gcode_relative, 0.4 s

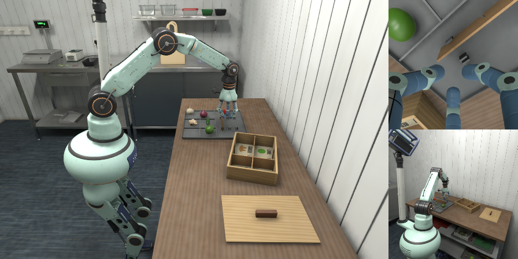R 563 181 98, 0 -2 -100, 94 33 -1, 25, tips 0 -20 146, 18 10 146, -18 10 146. Base. Camera 405 -1005 673, -1 87 -49, 100 1 -1

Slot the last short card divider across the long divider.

G91 G1 X-11.7 Y89.6 Z-0.7 A0.4 B-0.2 C-15.7 S25.2
